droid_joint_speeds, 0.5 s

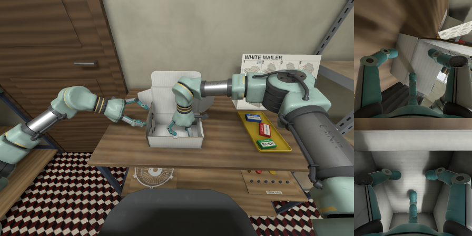R joints 99 13 -106 87 -107 91 76, 512 -22 7, 0 0 -100, -86 52 0, 56, tips 0 -36 136, 31 18 137, -31 18 137. L joints 60 54 -50 105 -96 70 -16, 532 158 97, 27 -77 -58, 70 -25 66, 72, tips 0 44 147, 38 -22 146, -37 -22 147. Torso joints 251. Base. Head 1 42. Camera 105 2 474, 75 1 -66, 1 -100 0

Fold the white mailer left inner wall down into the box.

[0.00, 0.00, 0.00, -0.01, 0.00, 0.00, -0.01, 0.53, 0.000, 0.000, 0.000, 0.000, 0.000, 0.000, -0.001, -0.002, 0.002, 0.06, -0.09, -0.10, 0.11, -0.27, -0.01, 0.30, 0.48, 0.000, 0.000, 0.000, 0.000, 0.000, 0.000, -0.005, -0.001, 0.000, 0.000, 0.000, 0.000, 0.002, 0.00, 0.00]
